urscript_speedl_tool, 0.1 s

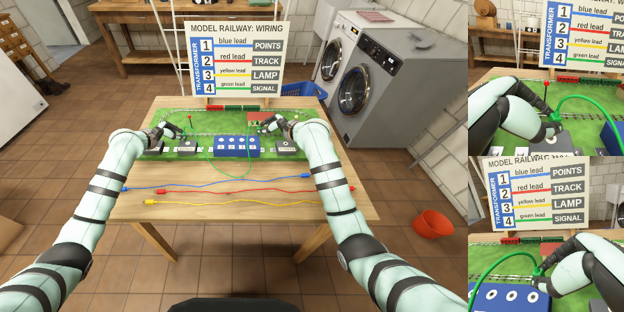R 90 426 499, -75 62 23, 24 -7 97, 2, tips 13 29 104, 13 49 105, 5 38 53. L -182 454 501, 73 62 29, 31 7 -95, 3, tips 14 -26 104, 13 -47 106, 6 -37 54. Base. Head 0 40. Camera 549, 0 75 66, 100 0 0

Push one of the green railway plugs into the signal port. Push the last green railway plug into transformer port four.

speedl(in_tool([-0.016, -0.005, 0.074, -0.02, 0.26, 0.06]), a=5) # right
rq_move(253) # right
set_thumb([0.000, 0.000, 0.000]) # right
set_index([0.000, 0.000, 0.000]) # right
set_middle([0.000, 0.000, 0.000]) # right
speedl(in_tool([-0.023, -0.011, 0.032, 0.04, 0.23, -0.10]), a=5) # left
rq_move(253) # left
set_thumb([0.000, 0.000, 0.000]) # left
set_index([0.000, 0.000, 0.000]) # left
set_middle([0.000, 0.000, 0.000]) # left
set_base([0.000, 0.000, 0.00])
set_head([0.00, 0.00])
